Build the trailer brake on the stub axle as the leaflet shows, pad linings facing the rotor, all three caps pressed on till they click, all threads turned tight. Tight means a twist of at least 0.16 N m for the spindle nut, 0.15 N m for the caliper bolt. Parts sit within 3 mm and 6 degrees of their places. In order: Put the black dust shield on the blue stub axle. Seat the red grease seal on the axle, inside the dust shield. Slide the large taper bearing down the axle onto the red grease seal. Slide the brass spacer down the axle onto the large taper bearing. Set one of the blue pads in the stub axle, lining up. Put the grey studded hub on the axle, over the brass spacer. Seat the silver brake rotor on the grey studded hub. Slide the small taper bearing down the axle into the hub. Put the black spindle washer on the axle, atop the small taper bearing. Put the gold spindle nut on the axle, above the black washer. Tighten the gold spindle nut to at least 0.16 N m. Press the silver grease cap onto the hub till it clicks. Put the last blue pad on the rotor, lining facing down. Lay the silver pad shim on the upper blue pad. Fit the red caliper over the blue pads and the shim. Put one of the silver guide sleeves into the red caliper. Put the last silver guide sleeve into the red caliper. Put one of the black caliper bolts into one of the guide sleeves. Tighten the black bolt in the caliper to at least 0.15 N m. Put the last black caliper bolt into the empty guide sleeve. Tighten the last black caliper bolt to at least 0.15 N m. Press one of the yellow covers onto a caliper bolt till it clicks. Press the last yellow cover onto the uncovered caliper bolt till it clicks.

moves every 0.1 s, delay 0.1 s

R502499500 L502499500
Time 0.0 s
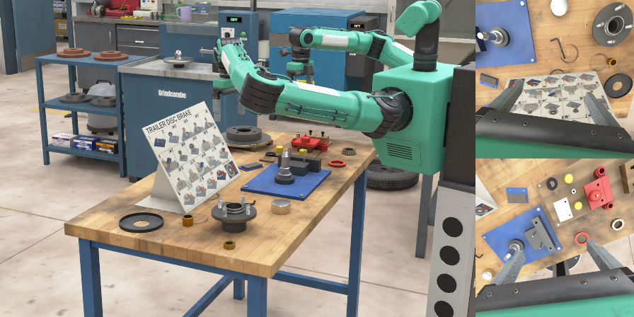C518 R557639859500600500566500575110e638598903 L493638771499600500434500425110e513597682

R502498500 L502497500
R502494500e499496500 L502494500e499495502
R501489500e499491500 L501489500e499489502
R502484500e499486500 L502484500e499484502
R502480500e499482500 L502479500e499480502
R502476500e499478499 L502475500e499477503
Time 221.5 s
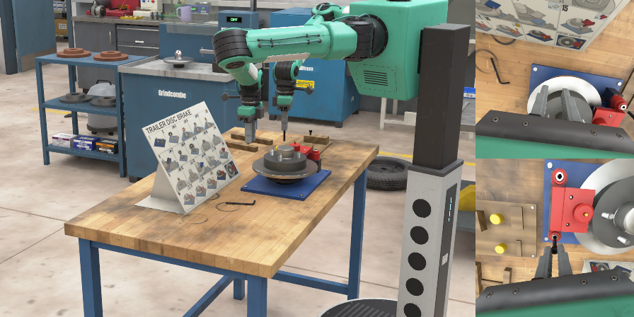C518 R543668848499600500481500402011e589573918 L511667806501600501543499590024e495574723

R502510500
R502505500
R502501500
hold
hold
hold
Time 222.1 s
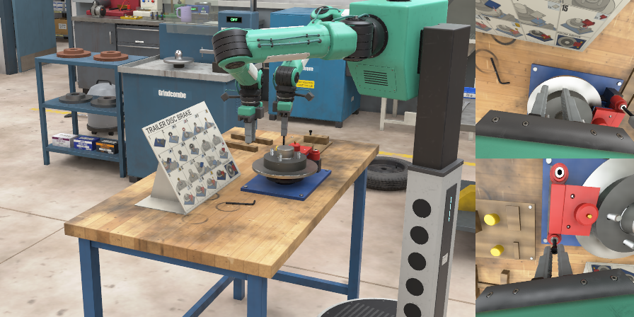C518 R542672848498600501481500402011e588576917 L511667806501600501543499590024e495574723

hold
R502499501
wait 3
R501506500
R501512500
R502516500
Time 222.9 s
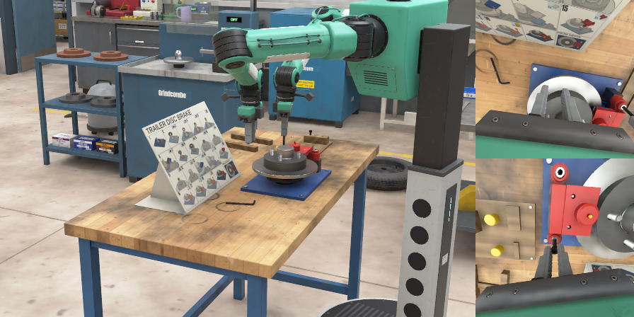C518 R543673848498600501481500402011e588576917 L511667806501600501543499590024e495574723

R501515501
R501512501
R502508500500500501500
R502505499
hold
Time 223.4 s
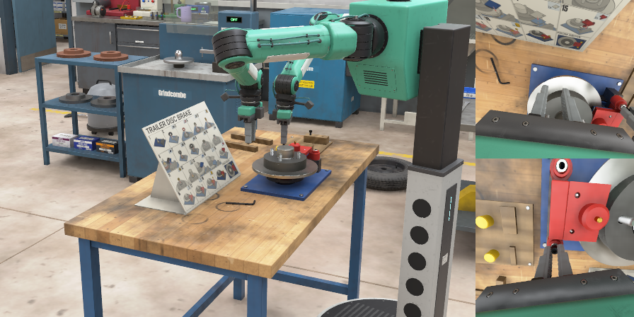C518 R542680848498600501481500402011e588581916 L511667806501600501543499590024e495574723

hold
hold
R502501500500523500500e499503498
R502501500500545500500
R502501500500555500500
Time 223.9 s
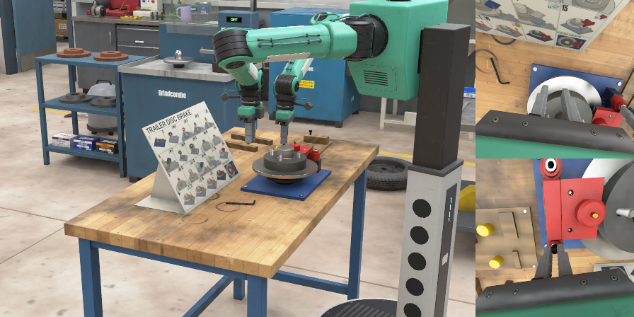C518 R542680848498600501461500408011e587582916 L511667806501600501543499590024e495574723

R502501501500556500500e503512502
R503501501500557499500
R503501500500557499500e502512500
R503501500500557499500
R503501500500557500500
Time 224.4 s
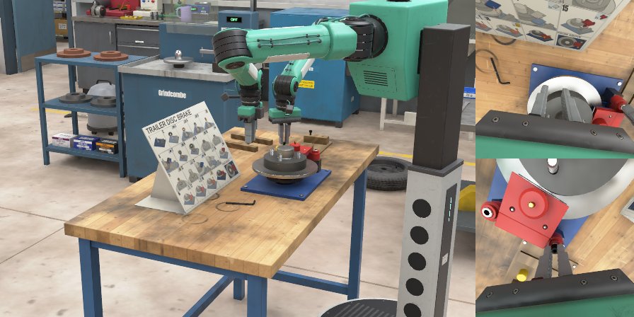C518 R543681848500600503401500484011e589587917 L511667806501600501543499590024e495574723

R503500500500558499500e504512502
R503500500500558499500
R503500499500557499500
R503500499500557500500
R503500499500557500500e506514502
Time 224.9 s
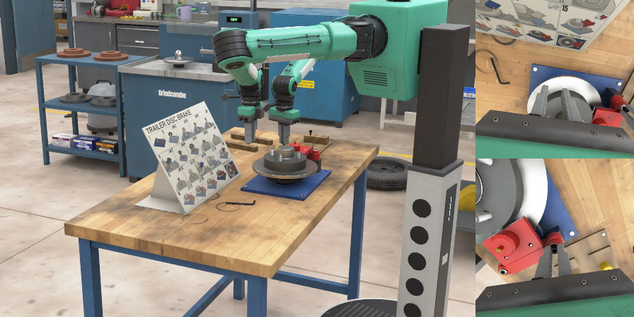C518 R543681848502600502436500577011e591593919 L511667806501600501543499590024e495574723

R503500499499556499500
R503500498499557499500e506513502
R503500498499557499500
R503499498499556500500
R502499498500557500500e507516501
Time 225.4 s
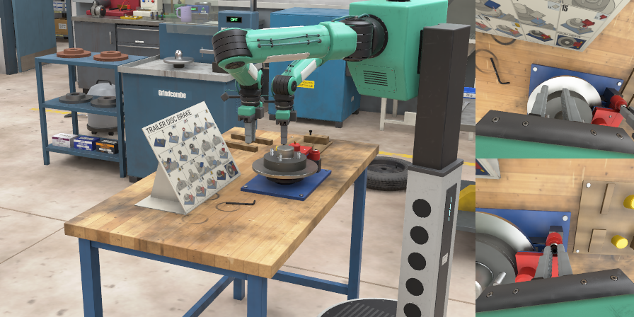C518 R543681848502600499532500595011e595600920 L511667807501600501543499590024e495574723

R502499498499557499500
R502499498499556500500
R501499498499556500500e508517499
R501499498499552500500
R501499498499534500500
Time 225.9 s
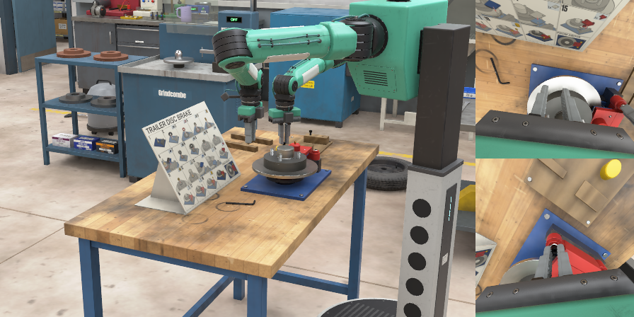C518 R543681848500600498597500523011e599608920 L511667807501600501543499590024e495574723

R501499498499514500500
hold
hold
R501499498499499500510
R501499498499499500509
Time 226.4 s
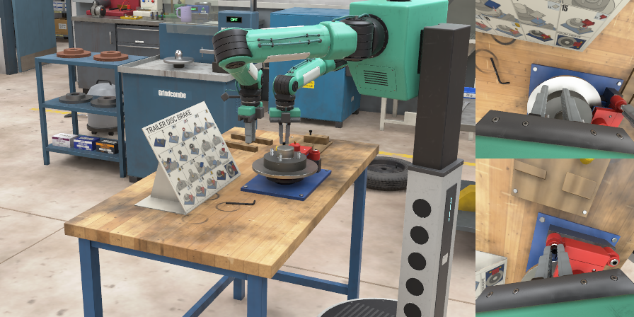C518 R543681848500600498600500501011e600611920 L511667806501600501543499590024e495574723

hold
hold
R502498501500496500500
R502498501501477500500e494489500
R501498501502456501500
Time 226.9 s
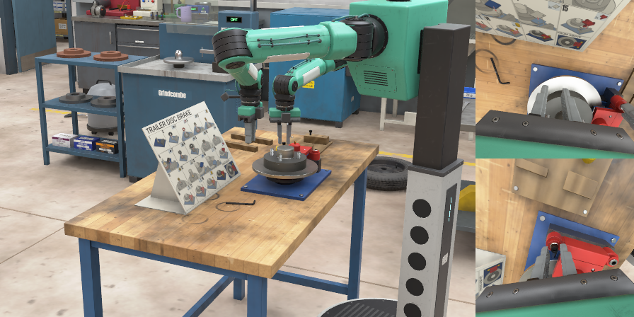C518 R543681848500600498600500508020e600611920 L511667806501600501543499590024e495574723

R501497500502445501500
R502497500500442501500e491481500
R502498500500442500500
R502499501500443500500
R501499501500443500500e493485498
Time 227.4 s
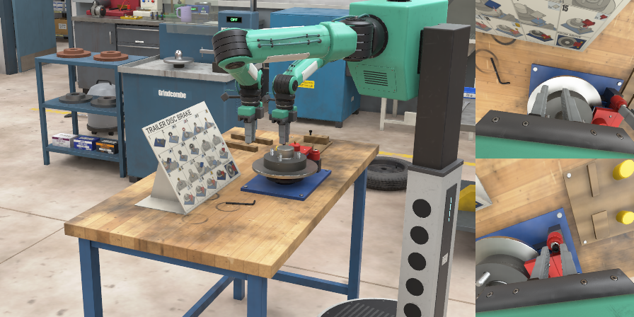C518 R543680848500600500548500588020e596602920 L511667806501600501543499590024e495574723

R501499501500442500500
R501499501500442501500e493485498
R502500500499442500500
R502499500500442500500
R502499500500442500500e494486497
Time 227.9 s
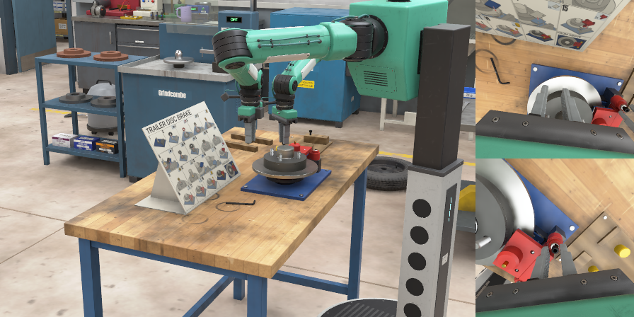C518 R543680848501600500448501585020e593595920 L511667806501600501543499590024e495574723

R502499500500443501500
R501499500500442501500
R501499500500442500500e496488498
R501499501500442500500
R501500501500442500500
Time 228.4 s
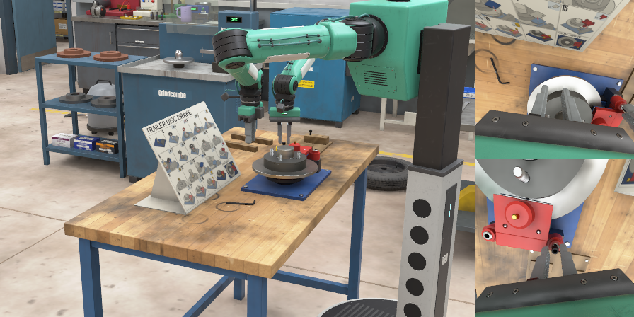C518 R543680848500600501400500497020e590588918 L511667806501600501543499590024e495574723

R502501500499443500500e497492498
R502501500499443501500
R501500500500446501500
R502500500500465500500
R502500501500487500500
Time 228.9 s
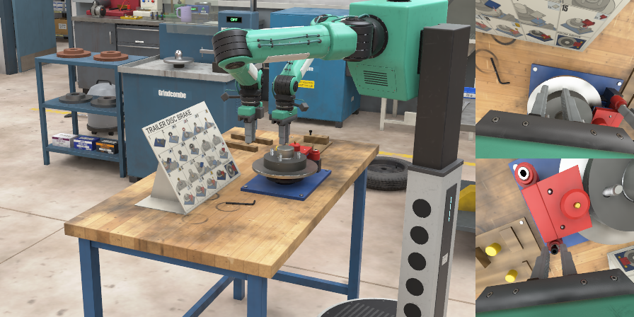C518 R543681848500600501448500415020e588584917 L511667806501600501543499590024e495574723

hold
R501499500500500500481
hold
hold
hold
R501499500500504501500
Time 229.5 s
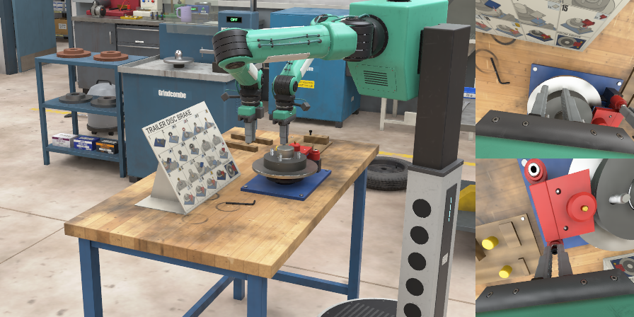C518 R543681848500600500452500412011e588584917 L511667806501600501543499590024e495574723

R501499500500523501500e500500500
R501499500500544500500
R501499500500555500500
R501499500500558500500
R500499500500558500500e503509502
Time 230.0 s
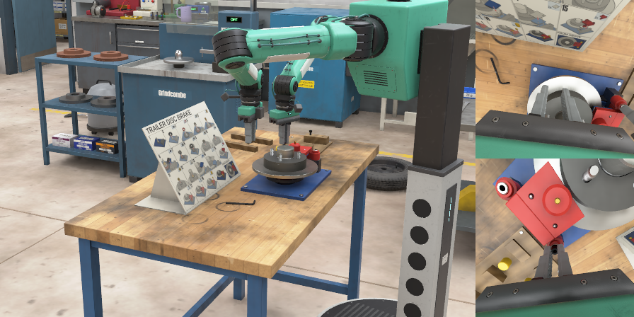C518 R543681848500600500414500449011e589585917 L511667806501600501543499590024e495574723

R500499500500558500500
R500499500500557500500
R500499501500557500500e504513501
R500499501500558499500
R500499501500558500500e504512501
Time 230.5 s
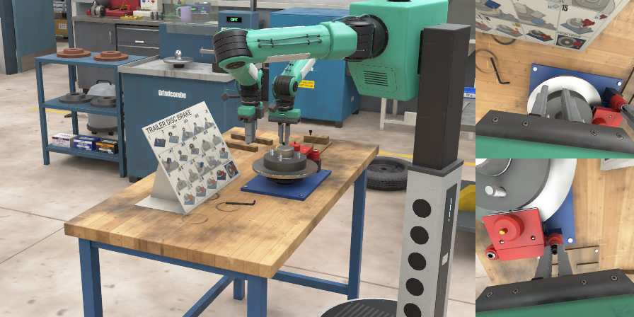C518 R543681848500600500413500549011e591591919 L511667806501600501543499590024e495574723

R500499501500558500500
R500499501500558500500e505512502
R500499501500558500500
R500499501500558500500
R501499501500558500500e506514501
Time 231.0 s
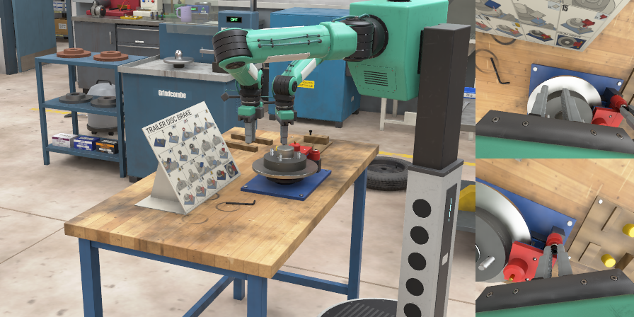C518 R543681848501600500499500600011e594598920 L511667806501600501543499590024e495574723

R501499501500558500500
R501499501500558500500
R501499501500557500500e507516500
R501499501500558500500
R501499501500554500500
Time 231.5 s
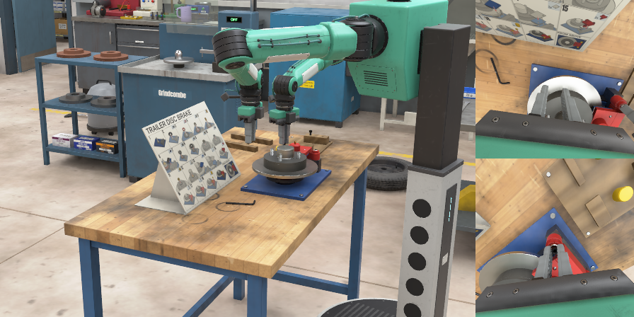C518 R543681848500600499586500552011e598606920 L511667806501600501543499590024e495574723

R501499501500535500500e504510498
hold
R501499501500502500500
hold
R501499501500500500510
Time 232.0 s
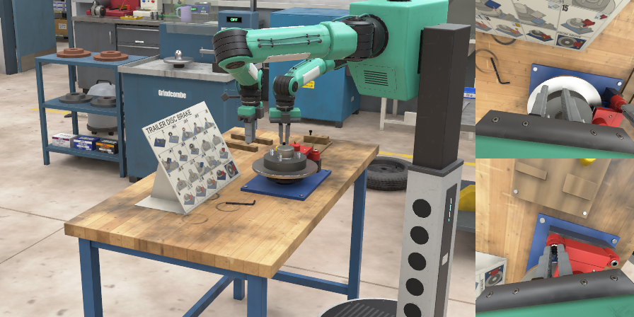C518 R543681848500600499600500502011e600610920 L511667806501600501543499590024e495574723

R501499501500500500509
hold
hold
R502499499500495500500
R502498499500476500500
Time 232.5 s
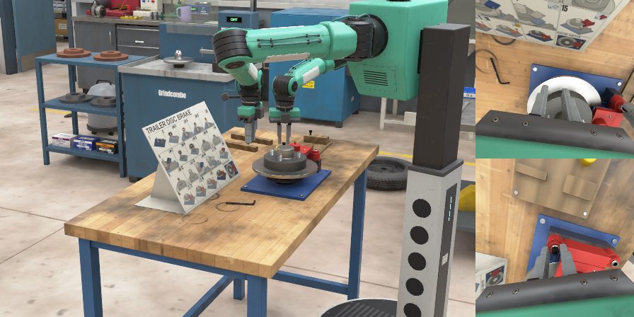C518 R543681849500600499600500502020e600610920 L511667806501600501543499590024e495574723

R502498500500456501500e493485501
R501498501500445501500
R501497500500442500500
R502498500500442500500e492483499
R502499500500442500500
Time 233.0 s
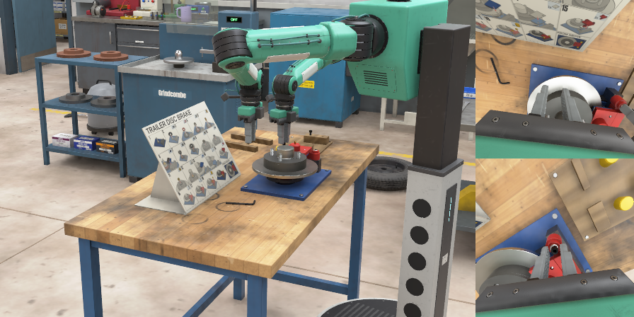C518 R543680848500600500565500576020e597604920 L511667806501600501543499590024e495574723

R502499500500443501500
R502499500500442500500e493485498
R501499500500442500500
R501499500500442500500
R502499500499442500500e494488497
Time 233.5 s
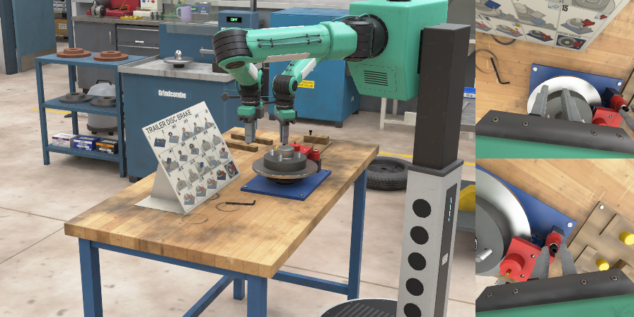C518 R543680848501600500466500594020e593596920 L511667806501600501543499590024e495574723

R502499500499443500500
R501499500500443501500e494486497
R501499500500442501500
R501498500500442501500
R502499500500443500500e496491497
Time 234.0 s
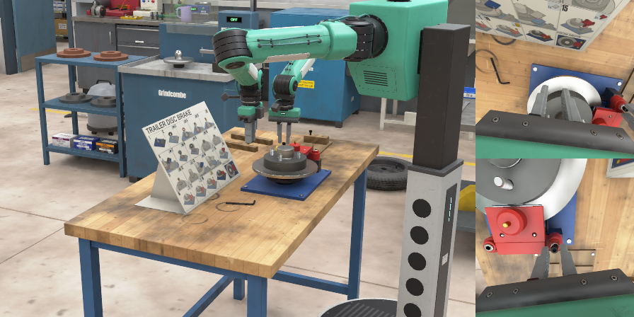C518 R543680848500600500402500518020e590589919 L511667806501600501543499590024e495574723

R502500500500443500500
R501501500500442501500e495492495
R502501500500442501500
R501500500500446500500
R502500500500466500500
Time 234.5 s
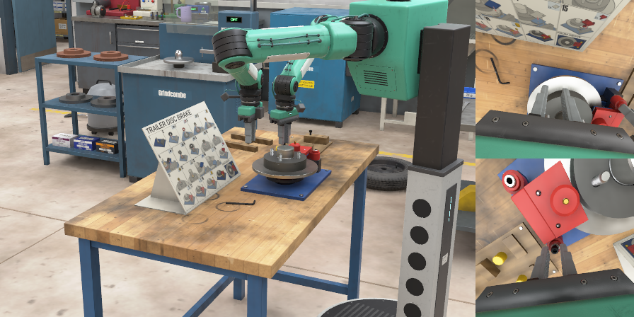C518 R543681848500600501435500424020e588584917 L511667806501600501543499590024e495574723

R502500500500487500500e498497498
hold
R501499500499500500481
hold
hold
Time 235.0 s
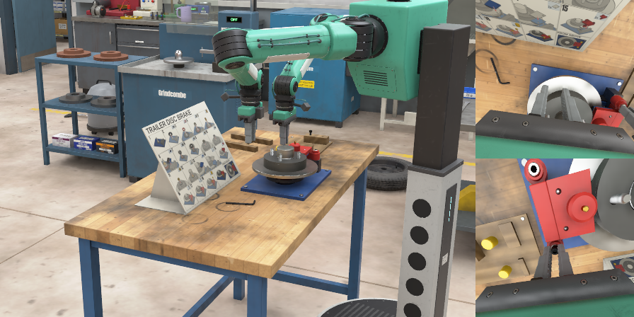C518 R543681848500600500452500412012e588583916 L511667806501600501543499590024e495574723

hold
R501499501501504500500
R501499501501523500500
R501499501500544500500
R501499501500555500500e503509502
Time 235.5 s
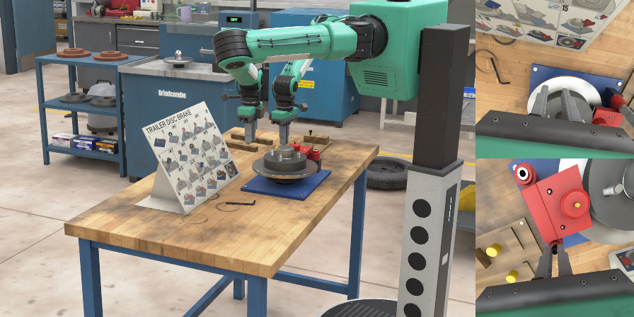C518 R543681848500600500434501425011e588584917 L511667806501600501543499590024e495574723

R501499501500558500500
R501499501501558500500
R501499501501558500500e503511501
R501499501500558500500
R501499501500557500500e503510501
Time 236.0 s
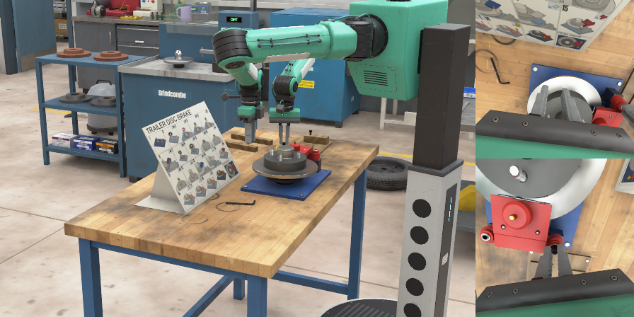C518 R543681848500600500402500520011e590589918 L511667806501600501543499590024e495574723

R501499501500557499500
R501499501500558499500
R501499501500558500500e505512502
R501499501500558500500
R501499501500557499500
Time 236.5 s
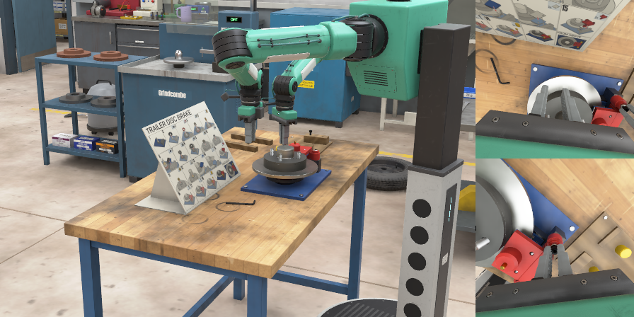C518 R543681848500600500468500595011e593595920 L511667806501600501543499590024e495574723

R501499501500558499500e506515501
R501499501500558500500
R501499501501558500500e506515500
R501499501500558500500
R501499501500558500500e506514500
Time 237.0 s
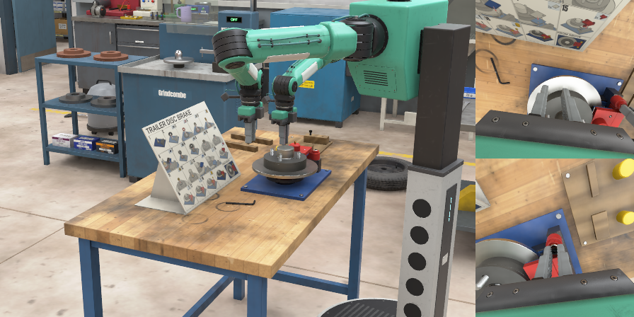C518 R543681848500600500566500575011e596603920 L511667806501600501543499590024e495574723

R501499501500558500500
R501499501500554500500
R501499501500535500500
hold
R501499501500502500500
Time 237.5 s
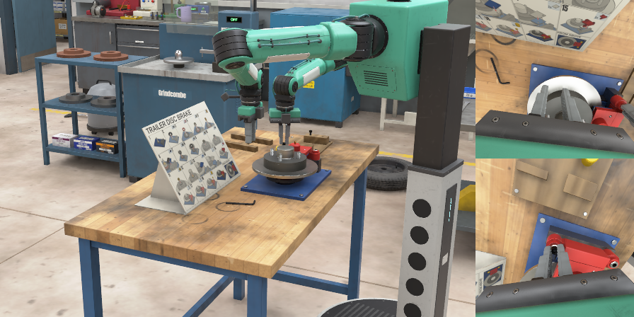C518 R543681848500600499600500502011e600611920 L511667806501600501543499590024e495574723

hold
R501499501500500500510
R501499501500499500509
hold
hold
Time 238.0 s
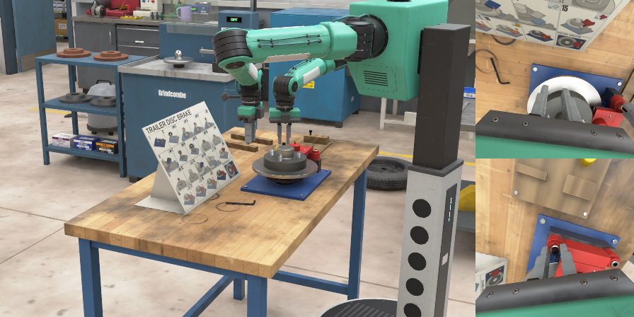C518 R543681849500600499600500502020e600611920 L511667806501600501543499590024e495574723

R502499499500496500500e497495499
R502498499500477500500e494489500
R501498500500456501500
R501498500500444501500
R502497500500442500500e492482500
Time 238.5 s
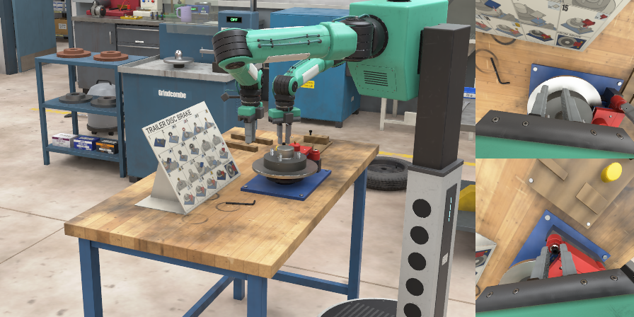C518 R543681849500600500590500543020e598608920 L511667806501600501543499590024e495574723

R502498500500443500500
R502499500500443500500e492482499
R502499500500442500500
R501498500500442500500
R501499500500443501500e494487498
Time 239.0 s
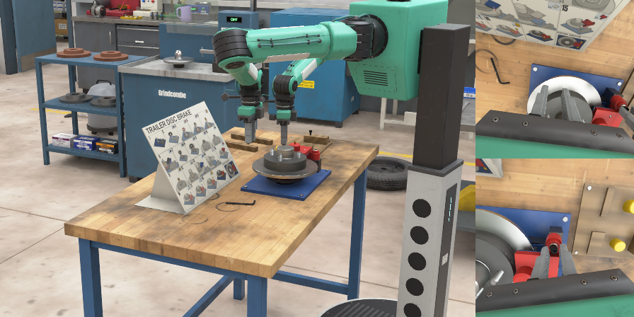C518 R543680848501600500508500600020e594598920 L511667806501600501543499590024e495574723

R502499500499442501500
R502499500500442500500e494485498
R502500500500443500500
R501499500500442500500
R501499500500442500500e495489497
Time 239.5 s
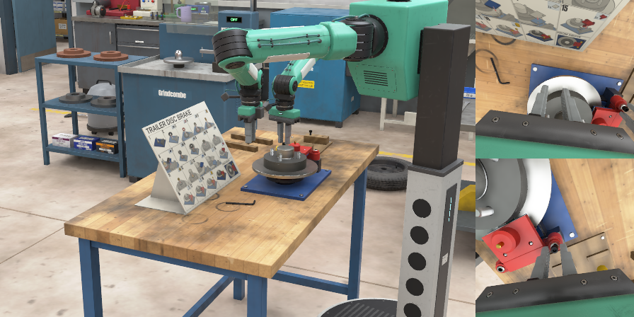C518 R543681848501600500418500557020e591592919 L511667806501600501543499590024e495574723

R501499500500443501500
R502499500500443501500e495490496
R502500500500442501500
R501500500500442500500e495492495
R501501500500442500500
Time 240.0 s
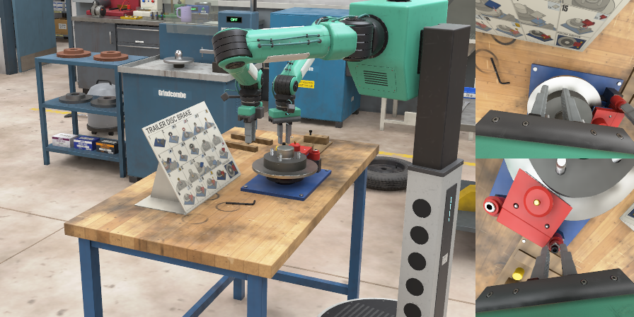C518 R543681848500600501410500457020e589586918 L511667806501600501543499590024e495574723

R501500500499446500500e496492496
R502501500499466500500
R502500500500487501500
hold
R501498500500500500481
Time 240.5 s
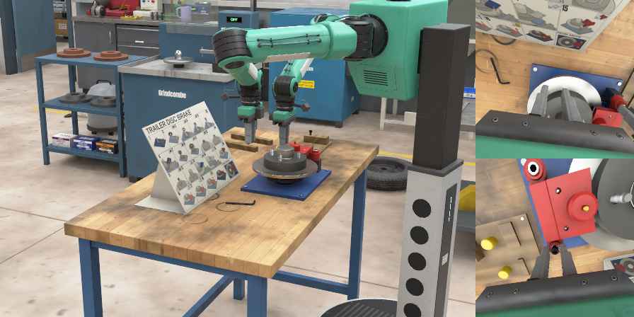C518 R543681848500600500452500412020e588583916 L511667806501600501543499590024e495574723

hold
hold
hold
R501500501500504500500
R501500500500523500500
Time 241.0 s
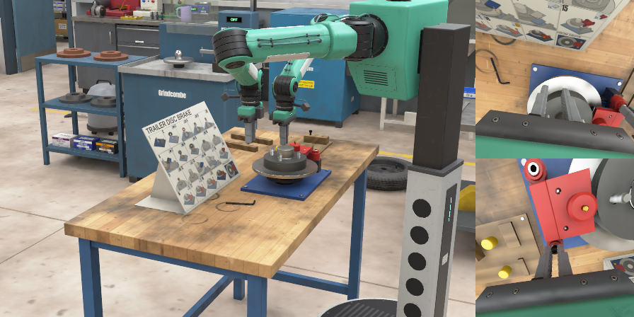C518 R543681848500600500451500413011e588583916 L511667806501600501543499590024e495574723

R501500500500544500500
R501500500500555500500e502509501
R501500500500558500500
R501500500500558500500
R500500500500558500500e503511501
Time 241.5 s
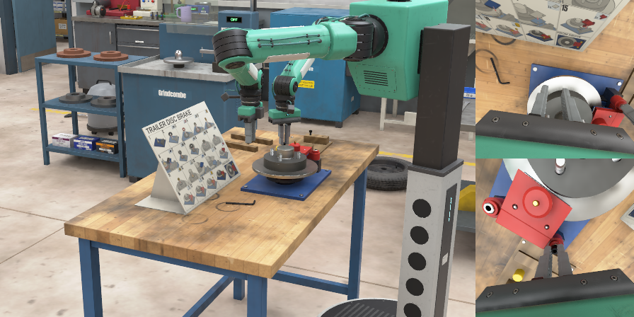C518 R543681848500600500403500478011e589586917 L511667806501600501543499590024e495574723

R500500500500558500500
R500500500500557500500
R500500501500557499500e504511502
R500499501500558499500
R500500501500558500500
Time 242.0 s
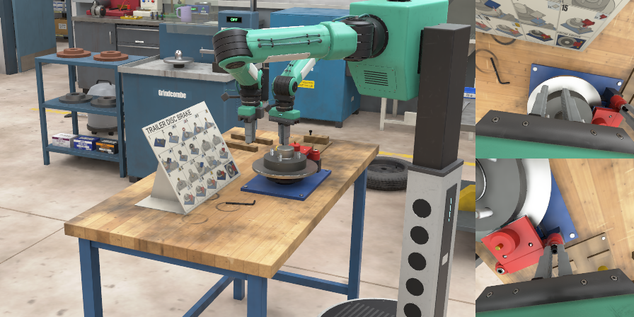C518 R543681848501600500432501573011e591592919 L511667806501600501543499590024e495574723

R500500501500558500500
R500499501500558500500e506513502
R500499501500558500500
R500499501500558500500
R500499501500558500500e507515501
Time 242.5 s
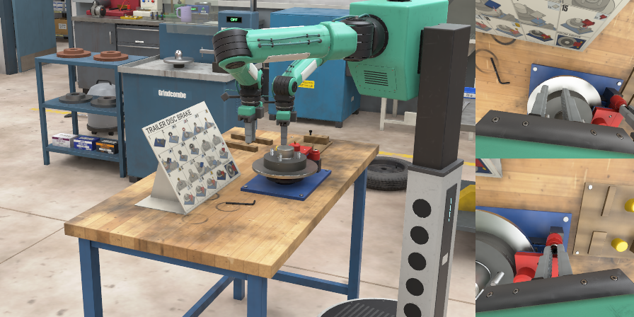C518 R543681848501600499529500596011e594599920 L511667806501600501543499590024e495574723

R500499502501558500500
R500499502501557500500
R500499502500558500500e507517499
R500499502500554500500
R500499502500535500500
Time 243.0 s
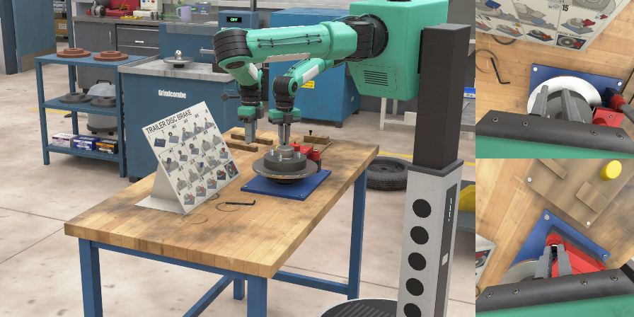C518 R543681848501600499597500523011e598608920 L511667806501600501543499590024e495574723

hold
hold
R500499502501500501500
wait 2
R500499502500500500510
R500499502500500500509
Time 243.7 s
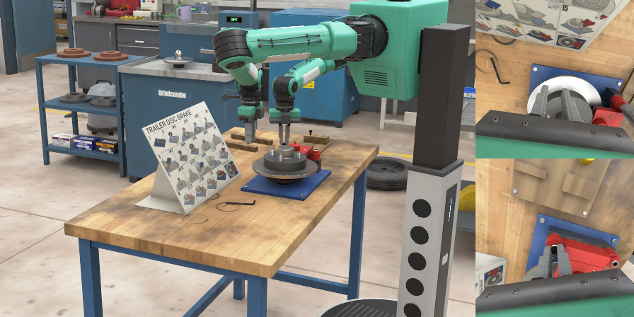C518 R543681848500600499600500502011e600611920 L511667806501600501543499590024e495574723

hold
hold
R502499499501496501500
R502498499500476501500e495490500
R502498500500455501500
